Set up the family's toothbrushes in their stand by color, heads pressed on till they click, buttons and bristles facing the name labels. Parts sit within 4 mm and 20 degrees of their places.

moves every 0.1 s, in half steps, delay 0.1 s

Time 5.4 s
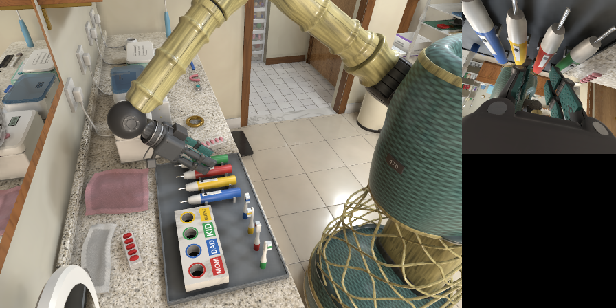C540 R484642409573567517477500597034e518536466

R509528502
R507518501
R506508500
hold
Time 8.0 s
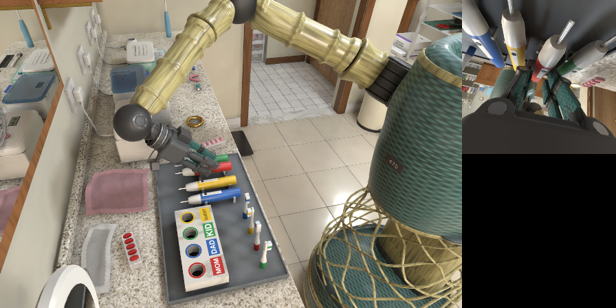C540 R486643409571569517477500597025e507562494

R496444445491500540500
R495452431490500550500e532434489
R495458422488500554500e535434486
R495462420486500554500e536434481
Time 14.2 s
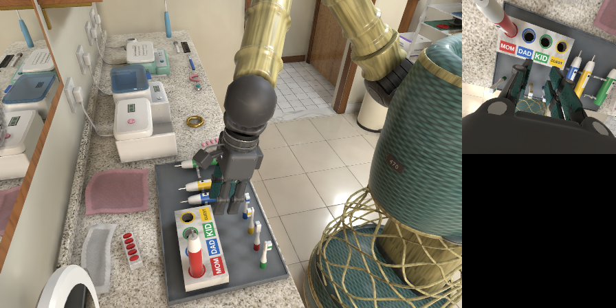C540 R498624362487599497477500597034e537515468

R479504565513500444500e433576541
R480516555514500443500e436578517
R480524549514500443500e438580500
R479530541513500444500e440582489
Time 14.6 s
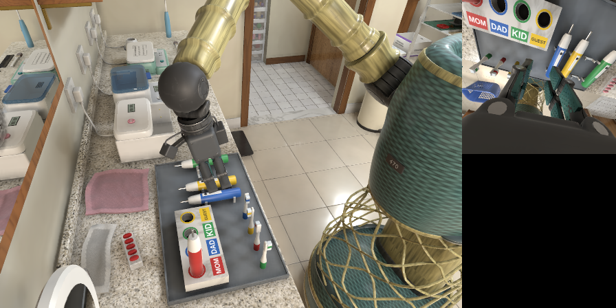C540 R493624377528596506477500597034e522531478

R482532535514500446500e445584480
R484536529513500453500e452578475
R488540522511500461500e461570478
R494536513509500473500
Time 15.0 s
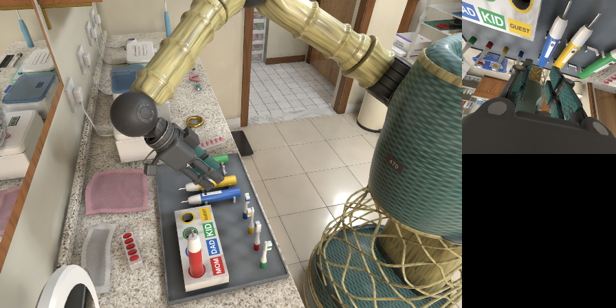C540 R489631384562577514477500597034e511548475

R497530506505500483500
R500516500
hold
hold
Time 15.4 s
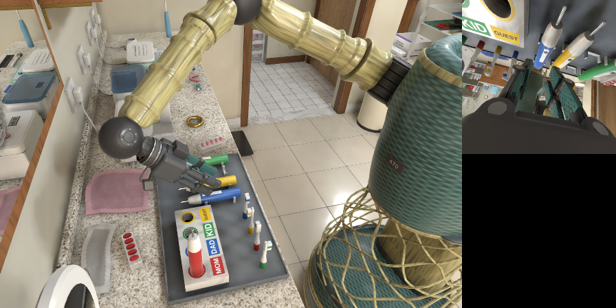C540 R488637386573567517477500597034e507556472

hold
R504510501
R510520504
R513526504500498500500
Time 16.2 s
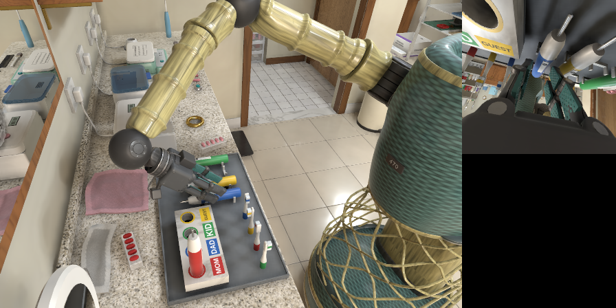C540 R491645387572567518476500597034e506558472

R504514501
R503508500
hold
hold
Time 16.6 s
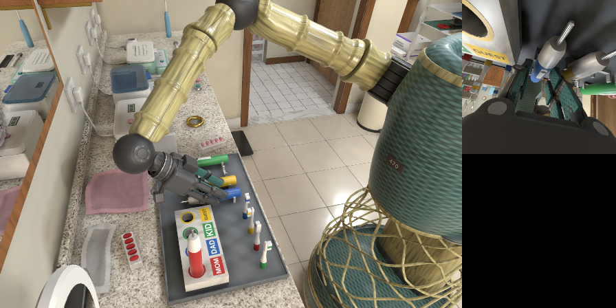C540 R492648387572567518476500597034e505559473

R500498500500500500466
hold
hold
hold
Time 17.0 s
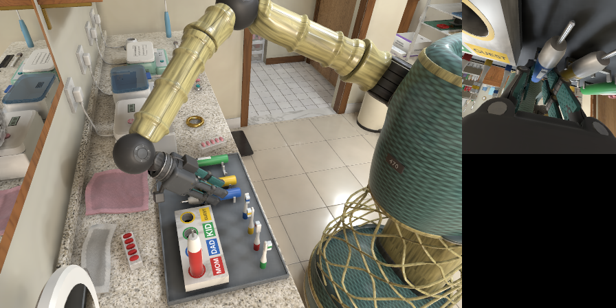C540 R492648387572567518476500597025e505559473

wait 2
R500482500499500501500
R500462497497500506500
R499446489495500520500
R496440478493500531500e533436511
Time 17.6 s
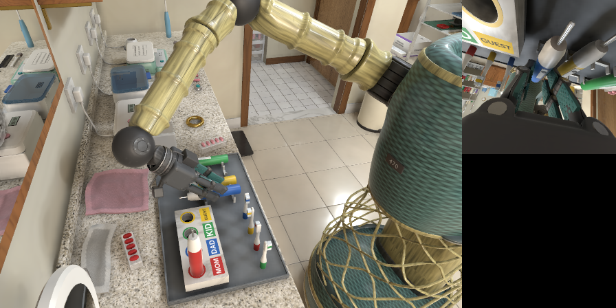C540 R492643387570570517477500597025e506557473

R491446468491500543500e539432511
R488456460488500549500
R489462455487500553500
R491466454487500556500
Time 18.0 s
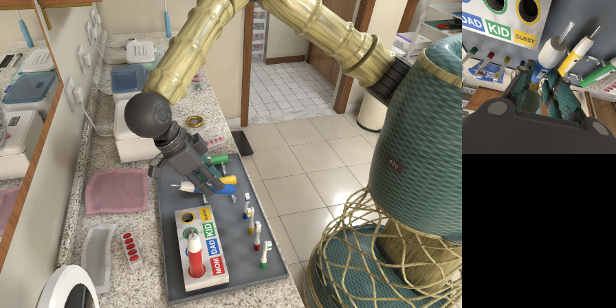C540 R489632379544589511476500597025e514542475

R493472451487500553500e551430492
R493478448487500553500e552434485
R493486445486500554500e557432473
R497488443486500554500e565430459
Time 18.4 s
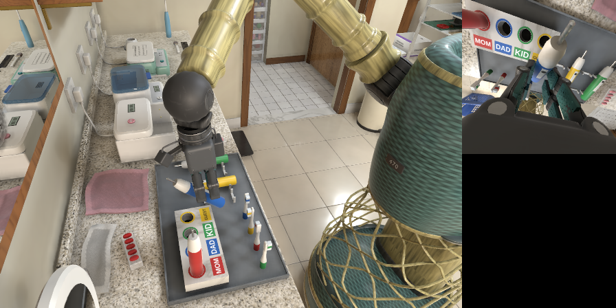C540 R488627368505600501477500597025e526526472

R499490442488502554500e575428441
R500494441488502554500e587428419
R500496441487500556500e601428400
R500496443487500553500e600442396
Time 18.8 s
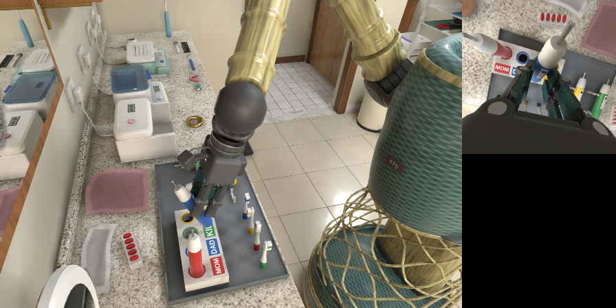C540 R487626356465593492478500597025e541511460

R501500452489500544500e582462404
R500508462492500536500e573476407
R499514477494500527500e561486421
R502518489495500517500e540496441
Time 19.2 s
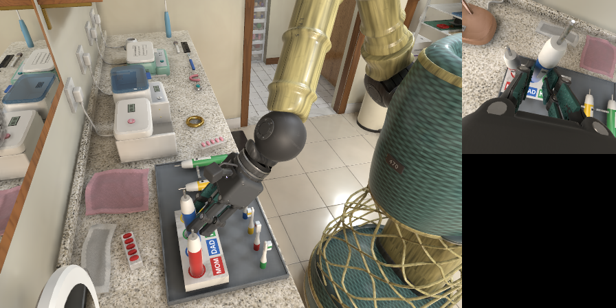C540 R487627346439578486477500597025e560502439

R500516497e520500466
R500512500e505502486
Re498502496
R500500500
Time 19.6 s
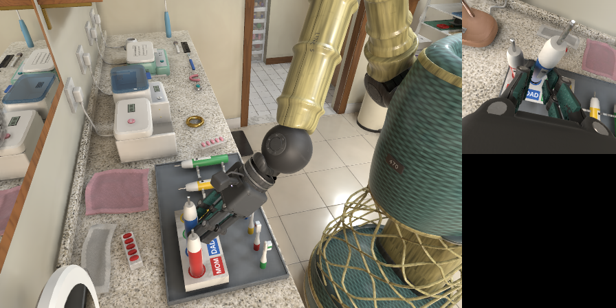C540 R488630345435574485477500597025e565502431

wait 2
R500502500
R497506500503500500500
R497510500504500498500
R499510499
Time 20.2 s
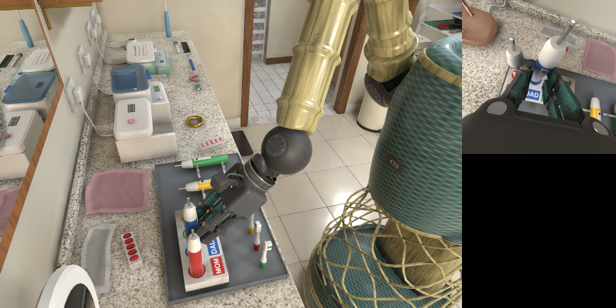C540 R487630345435575485477500597025e565502430

R500510500501498499500
R501510501
R500510500500500500500
R500510500
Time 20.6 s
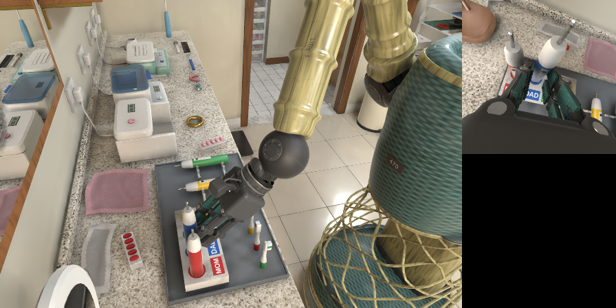C540 R487633345436575486477499597025e563503429

R500510500
R500512500
R500510500
R501510499
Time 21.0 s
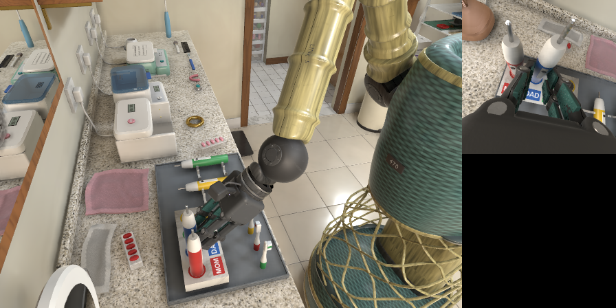C540 R487635345436575486477499597025e563504427

R501510499
R500510500
R500510500
R500508500
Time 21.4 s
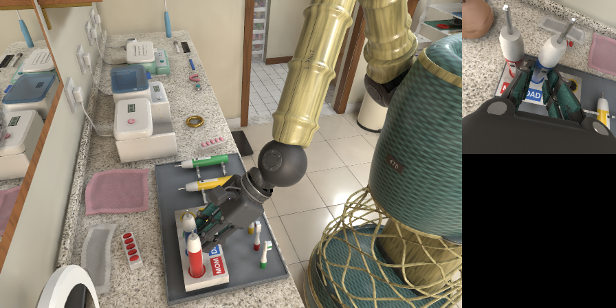C540 R487638345436575486477498597025e563505426

R500504500
hold
hold
R500502500500500500510
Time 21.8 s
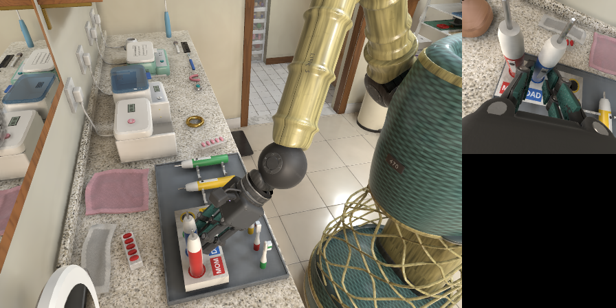C540 R487639345436575486477499597025e563505425

R500502500500500500509
hold
hold
hold
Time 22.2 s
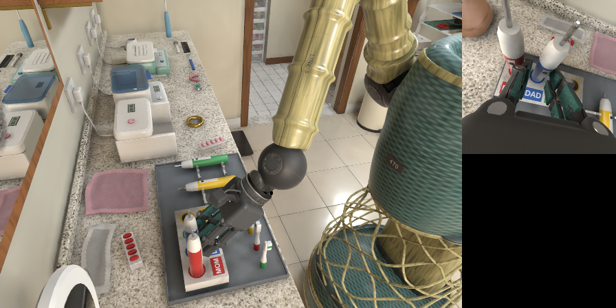C540 R487639345436575486477499597034e563506424

hold
hold
hold
R516492503500500497500e502494515
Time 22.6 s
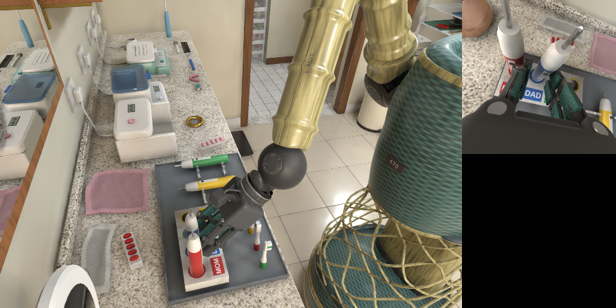C540 R487639345436575486477499597034e563506424

R536482508501500493500e508484529
R559468516502500491500e518474543
R572460525504500487500e520468559
R552458558507500474500e506468592
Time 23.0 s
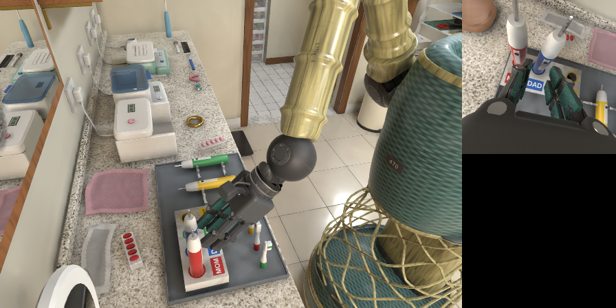C540 R494635347439578486477499597034e565502430

R521458592510502463500e483478625
R491462611509502457500e466492639
R476468616509500454500e461504632
R470468613509500454500e462512619
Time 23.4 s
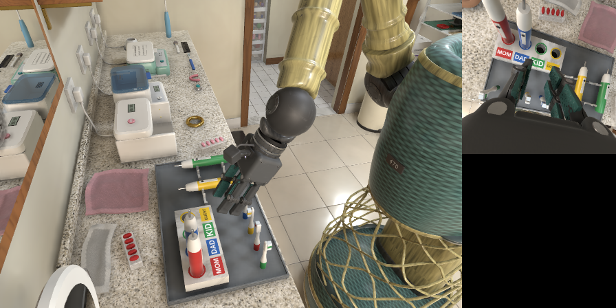C540 R500626364458590491477499597034e563497454

R471466612511500456500
R469468615512500454500e446540616
R466474618512500454500e448546599
R468488606513502450500e439556577
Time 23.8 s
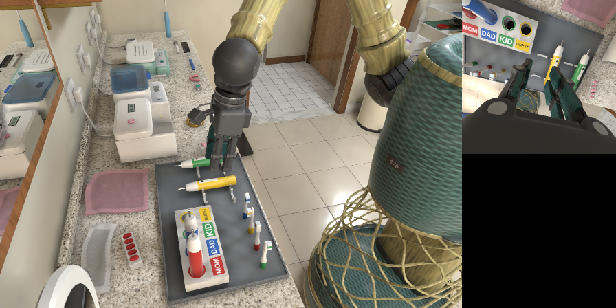C540 R493618389490599498476500597034e554502480

R469504594514502446500e426566549
R467526575514500443500e417572520
R469540561513500444500e413578497
R471550550514502446500e413582480
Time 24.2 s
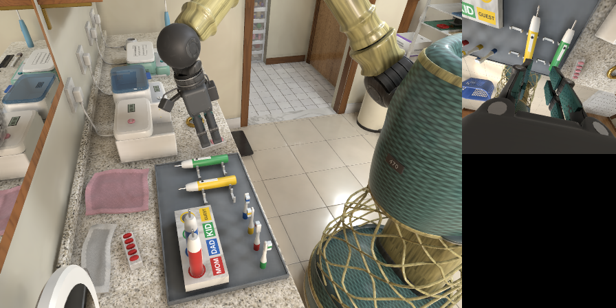C540 R487619409528596506476500597034e539515493

R474556541514502446500e416586470
R478558534512500451500e426582465
R483554525509500460500e439574469
R491542516509500473500e456556477
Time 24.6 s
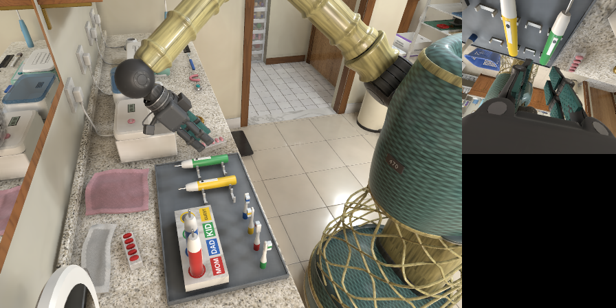C540 R481630418562577514477501597034e522533488

R496534507506500484500
R501520501
hold
R500498500500500500500
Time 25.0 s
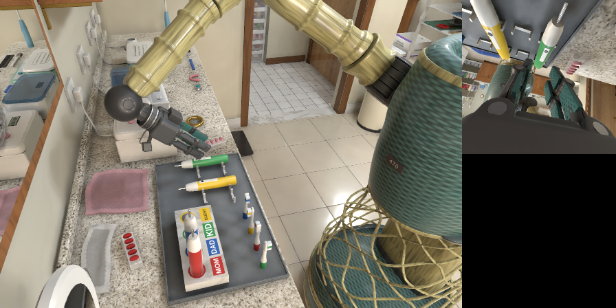C540 R480637421573567517477500597034e515542484

hold
R500502500
R503510500
R506518500
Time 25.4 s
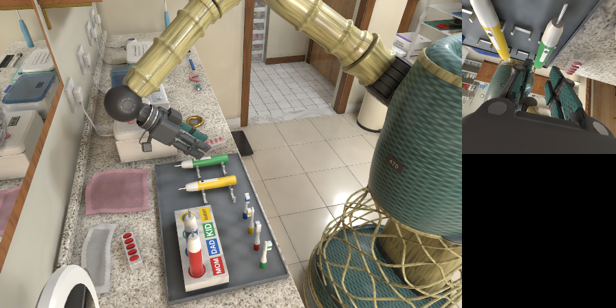C540 R480637421573567517477500597034e515542484

R508526500
R510530501500498500500
R511530502
R511528502
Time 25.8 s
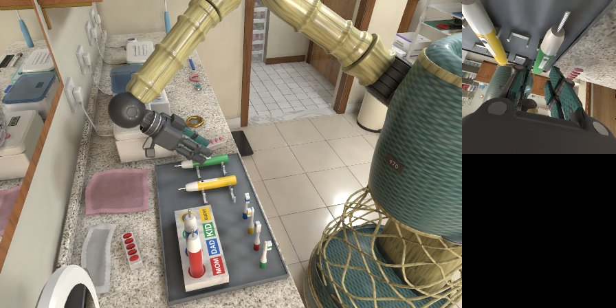C540 R481643421573567517477500597034e514543484

R509522502
R504514501
R503506500
R501502499
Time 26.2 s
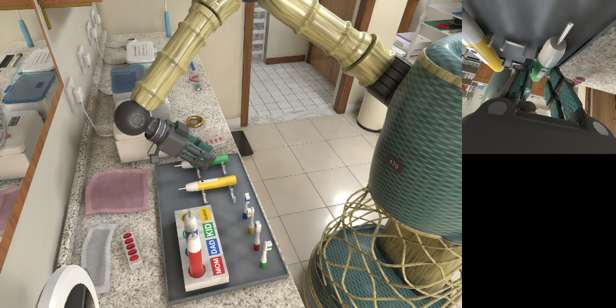C540 R483648421573567517477500597034e513545484

hold
R500500500500500500466
hold
hold
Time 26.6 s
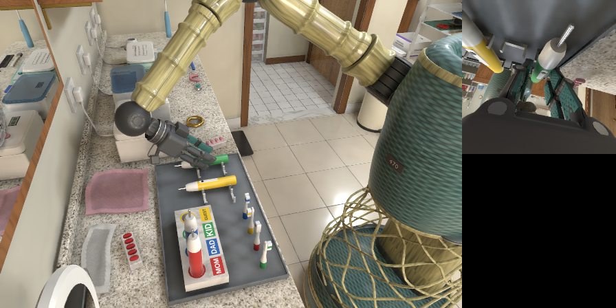C540 R483648421573567517477500597030e513545484

R501498499
hold
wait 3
Re496508513
Re493520526
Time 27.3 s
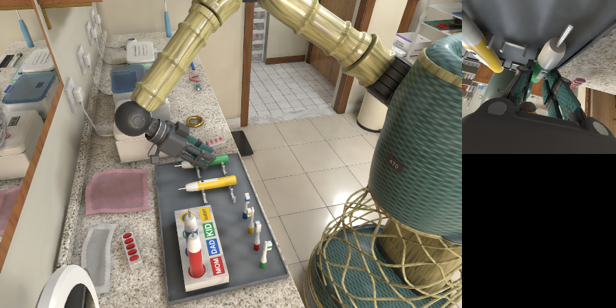C540 R483648421572567517477500597025e513545484

Re492526533
Re490530534
R500490500499500501500
R500472500499500504500
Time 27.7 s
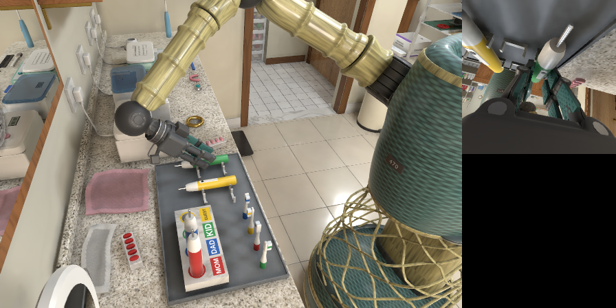C540 R483648421572567517477500597025e511550490

R501454490498500511500
R499442475495500523500
R497444459492500536500
R496450445490500547500
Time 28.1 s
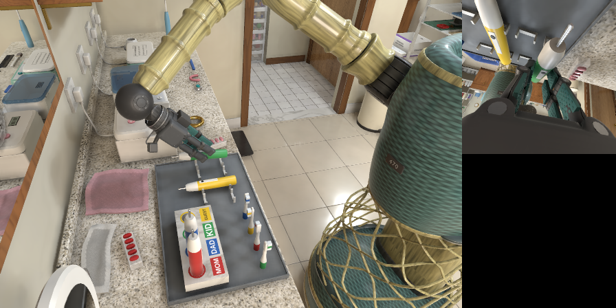C540 R482638418563576515477500597025e516543492

R496458437487500553500
R497460429487500553500
R499466426487500553500e555434487
R500474422486500554500e554436479
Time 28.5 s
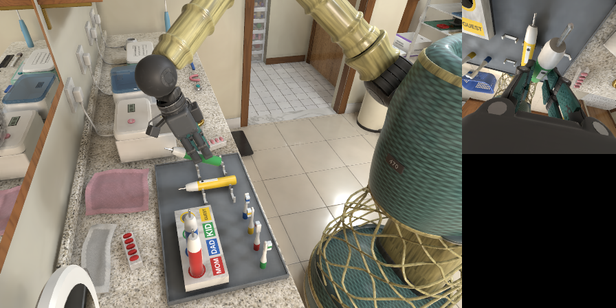C540 R482629404530595508477500597025e527527490

R502482418486500554500e556434462
R504488412487500556500e561432442
R505492408487502556500
R507494406486500554500e580432400
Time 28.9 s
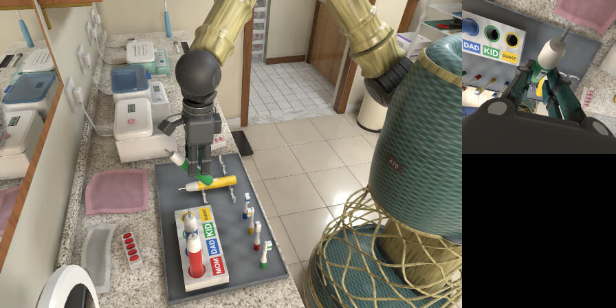C540 R482626386489599498477499597025e539513482

R508494408487500553500e572448400
R510494409487500553500e562462399
R509498416488500549500e557472395
R508504429491500543500e556480394
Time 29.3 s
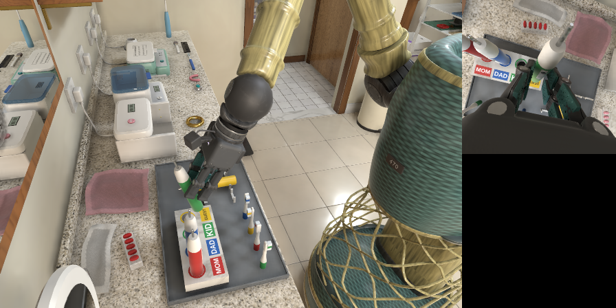C540 R484625366452587489478500597025e554502460

R505510450492500533500e546490407
R501518472494500522500
R499518489496500510500
R500514497499500504500
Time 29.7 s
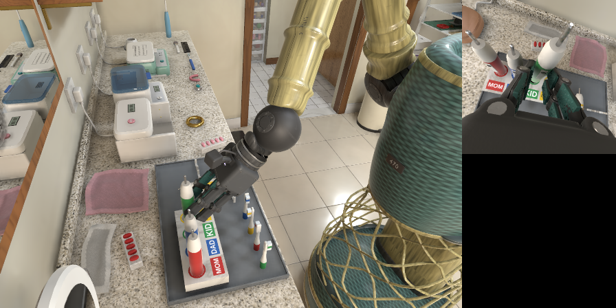C540 R485628357435575485478500598025e564499441

R500508500
hold
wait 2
R500502500
R500508500
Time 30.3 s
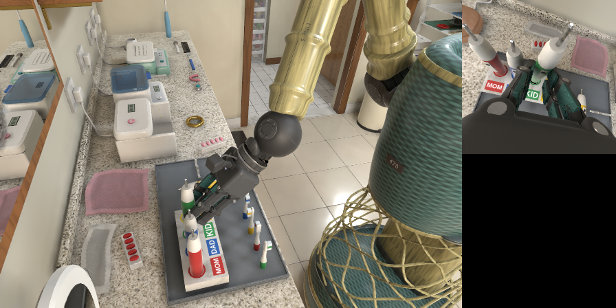C540 R485629356435574485478500597025e564500438

R500510500
R500510500
R500510500
R500512500
